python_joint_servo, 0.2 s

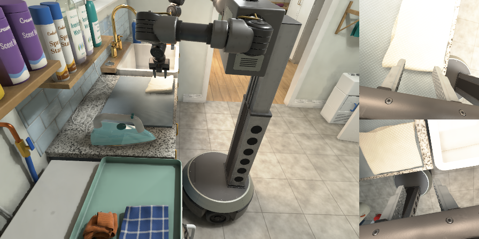R joints 118 59 -121 129 -67 11 -24, 406 -334 227, 0 17 -99, 5 -98 -17, 50. L joints 93 1 -112 98 -44 -4 -82, 457 -94 133, 2 -41 -91, -100 -5 0, 50. Torso joints 849. Base. Camera 300 1041 681, 2 -80 -61, -100 -6 5
right.servo_j([2.057, 1.023, -2.118, 2.245, -1.162, 0.186, -0.425])
right.gripper.move(0.050)
left.servo_j([1.615, 0.025, -1.947, 1.711, -0.772, -0.071, -1.433])
left.gripper.move(0.050)
torso.move(0.849)
base.move(0.000, 0.000, 0.000)

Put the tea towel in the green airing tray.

right.servo_j([2.056, 1.026, -2.119, 2.243, -1.162, 0.187, -0.430])
left.servo_j([1.607, -0.052, -1.971, 1.624, -0.834, -0.039, -1.387])
